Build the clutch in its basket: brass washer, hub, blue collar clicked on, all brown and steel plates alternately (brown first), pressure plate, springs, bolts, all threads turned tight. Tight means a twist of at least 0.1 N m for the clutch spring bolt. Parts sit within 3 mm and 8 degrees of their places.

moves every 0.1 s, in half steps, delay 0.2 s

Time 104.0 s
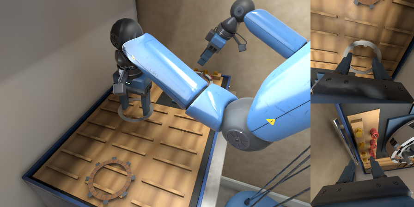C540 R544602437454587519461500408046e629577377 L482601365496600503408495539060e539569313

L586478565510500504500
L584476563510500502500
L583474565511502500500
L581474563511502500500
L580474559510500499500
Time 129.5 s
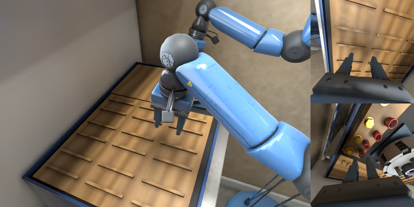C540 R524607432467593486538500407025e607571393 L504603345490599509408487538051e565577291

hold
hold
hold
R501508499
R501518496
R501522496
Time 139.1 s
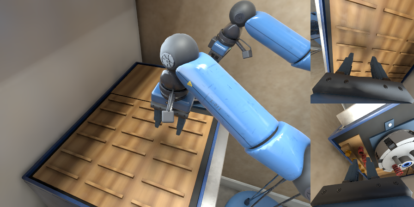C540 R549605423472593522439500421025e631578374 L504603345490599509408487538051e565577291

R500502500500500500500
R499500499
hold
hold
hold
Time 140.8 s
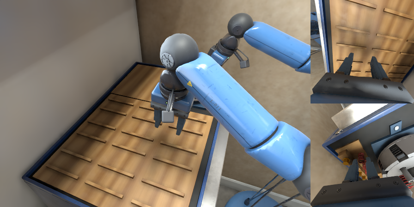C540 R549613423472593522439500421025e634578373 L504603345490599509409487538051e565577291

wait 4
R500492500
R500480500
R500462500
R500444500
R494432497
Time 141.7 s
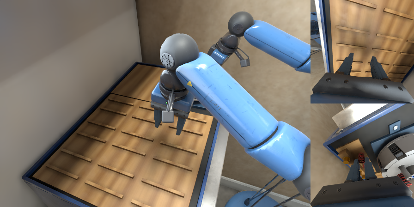C540 R549611423472593522439500421018e633578373 L504603345490599509409487538051e565577291

R487430490
R472438477
R455450466
R440462453
R429472444
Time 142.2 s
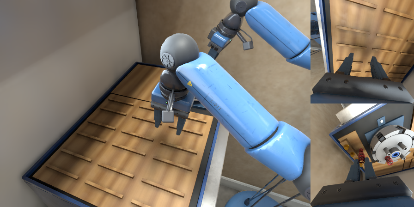C540 R546594420471593522439500421018e626577377 L504603345490599509409487538051e565577291

R426480441
R430488443
R445496456
R462504470
R480506483
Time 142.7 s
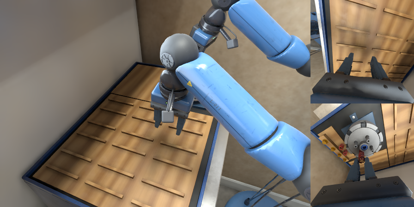C540 R527587406472593522439501421018e610574378 L504603345490599509408487538051e565577291

R493506493
R497504497
R499504499
hold
hold
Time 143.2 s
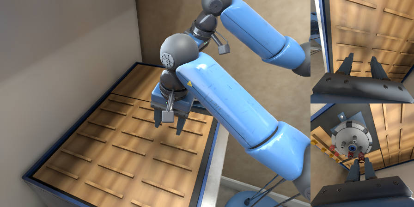C540 R522588401472593522439500421018e607573377 L504603345490599509409487538051e565577291

hold
hold
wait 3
R503500497
R506502494499500499500
R507504496496500499500
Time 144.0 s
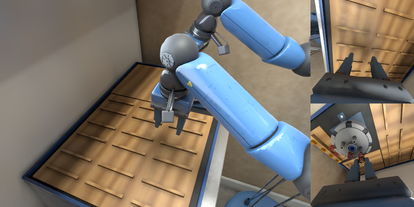C540 R521588401472593522439500421018e607573377 L504603345490599509409487538051e565577291

R506508497
R501510499500500500500
R500510500
R500512500
R500516500
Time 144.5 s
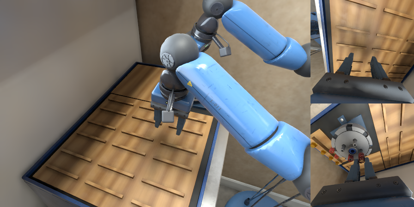C540 R523590400472594521439499421018e608574377 L504603345490599509409487538051e565577291

R499498501
hold
hold
hold
hold
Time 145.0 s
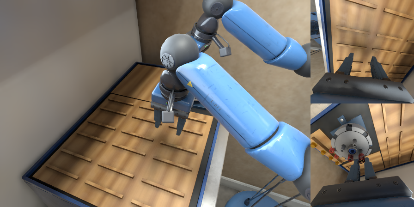C540 R522590400472594521439499421018e608574377 L504603345490599509408487538051e565578291

hold
R500502500
R499506501
R499510501
R500512500
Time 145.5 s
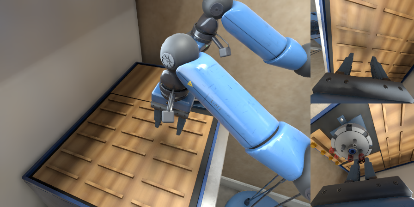C540 R522590400472594521439499421018e608574377 L504603345490599509409487538051e565577291

R500510500
R500510500
R501512501
R501512501
R499510501
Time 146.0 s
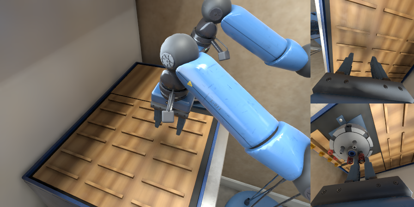C540 R522593400472594521439499421018e609574377 L504603345490599509409487538051e565577291

R499510501
hold
hold
hold
R500500500500500500510
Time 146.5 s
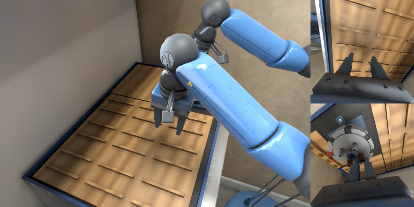C540 R522596400472594521439499421018e610574377 L504603345490599509408487538051e565577291

R500500500500500500507
hold
hold
hold
hold
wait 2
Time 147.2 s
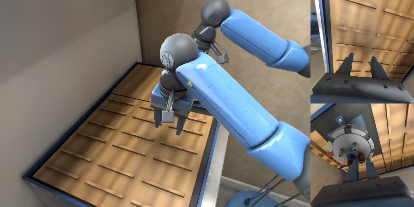C540 R522596400472594521439499421025e610574377 L504603345490599509408487538051e565577291

hold
R499498501
R497498500500500500487
hold
hold
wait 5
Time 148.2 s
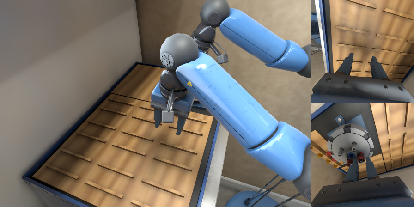C540 R522596400472594521439499421025e610574377 L504603345490599509408487538051e565577291

hold
hold
R501500499
R503498497
hold
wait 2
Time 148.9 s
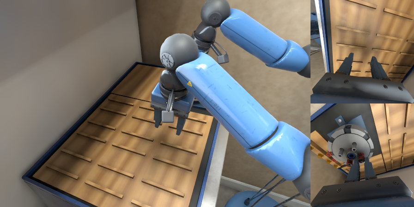C540 R522596400472594521439499421018e610574377 L504603345490599509408487538051e565577291

R500500500
R500502500500500500510
R500502500500500500507
hold
hold
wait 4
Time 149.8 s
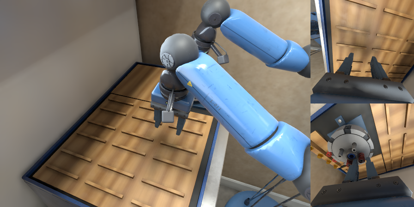C540 R522596400473594521439499421025e610574377 L504603345490599509408487538051e565578291

hold
R501498499
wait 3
R500492500
R501486501
R507478507
R511474514
R521476530
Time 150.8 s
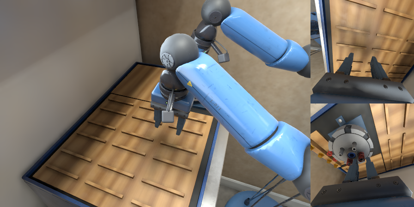C540 R522594400472594521439499421025e610574377 L504603345490599509408487538051e565577291

R532482547501500501500
R543496561
R549510570
R549526570
R544536566503500500500
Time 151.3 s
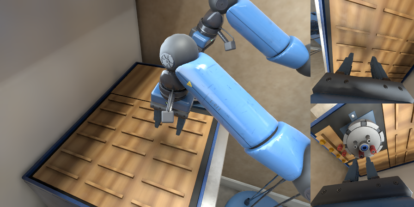C540 R529590410472594521439499421025e613575379 L504603345490599509408487538051e565577291

R536546551
R525550537
R515550521
R507544510
R503528503
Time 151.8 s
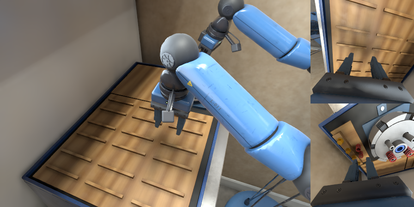C540 R540600426472593522439500421025e622577379 L504603345490599509409487538051e565577291

R500516500
R500508500
hold
hold
R500500500
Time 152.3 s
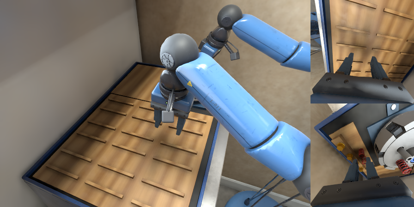C540 R541607427472593522439500421025e625577378 L504603345490599509408487538051e565577291

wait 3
R500508497
R499518496
R500522497
R501518499
R501510499
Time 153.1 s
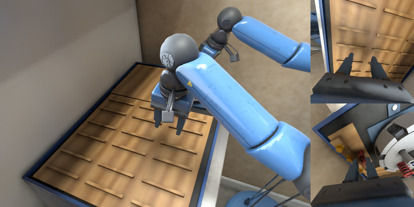C540 R541610427472593522439500421025e625577378 L504603345490599509409487538051e565577291

R500504500
hold
R500500500500502500487
hold
hold
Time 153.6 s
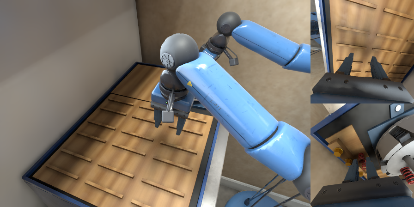C540 R541612427472593522439500421025e626577377 L504603345490599509409487538051e565577291

R500498500
hold
hold
hold
hold
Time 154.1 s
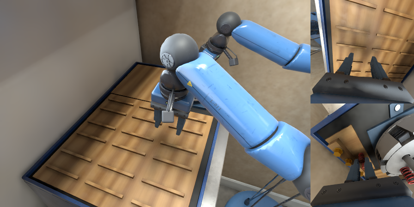C540 R541612427472593522438500421018e626577377 L504603345490599509409487538051e565577291

R500492500
R500484500
R500466500
R501448499
R499434496
R496432487
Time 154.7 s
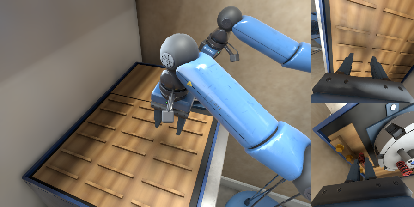C540 R541607427472593522438500421018e625577378 L504603345490599509408487538051e565577291

R492440472
R486452455
R482464439
R481472432
R484482440
